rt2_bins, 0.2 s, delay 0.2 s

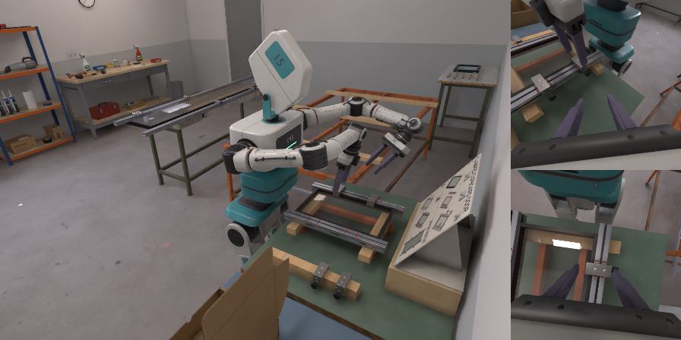R 335 107 149, -20 0 -98, -1 100 0, 80. L 413 291 170, -51 -46 -73, -78 60 17, 56. Base. Camera 772 -1075 880, -53 71 -47, 81 58 -5

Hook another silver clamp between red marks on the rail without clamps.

0 139 82 128 129 118 128 96 128 128 128 128 128 128 144 128 128 128
